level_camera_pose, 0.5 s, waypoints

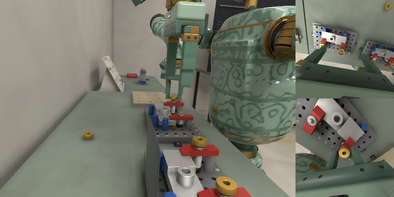R 117 183 744, 0 100 0, -88 0 48, 40. L 61 45 367, 0 100 1, -9 -1 100, 110. Base. Camera 269, 1 25 97, 100 -6 0
R529546436500600500412500548040 L515511342500600501491499600110 B500500500

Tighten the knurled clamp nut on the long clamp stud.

R529546436500600500419500441040
